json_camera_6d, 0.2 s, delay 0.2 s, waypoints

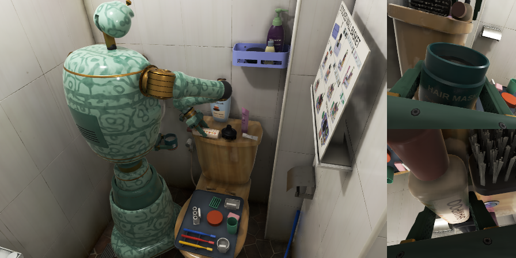R 69 16 1474, 64 73 23, 35 -54 76, 48. L -124 76 1572, 99 1 -13, -11 61 -79, 76. Base. Camera 1228, -7 -80 -60
{"right": {"position": [0.069, 0.016, 1.474], "rotation": [-0.682, 0.414, 0.603, 0.347, -0.543, 0.765], "gripper": 0.048}, "left": {"position": [-0.124, 0.076, 1.572], "rotation": [-0.074, -0.795, -0.603, -0.114, 0.607, -0.786], "gripper": 0.076}, "base": [0.000, 0.000, 0.000]}

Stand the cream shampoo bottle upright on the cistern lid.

{"right": {"position": [0.069, 0.008, 1.468], "rotation": [-0.682, 0.413, 0.604, 0.348, -0.544, 0.764], "gripper": 0.038}, "left": {"position": [-0.125, 0.076, 1.572], "rotation": [-0.075, -0.795, -0.602, -0.106, 0.607, -0.788], "gripper": 0.066}, "base": [0.000, 0.000, 0.000]}
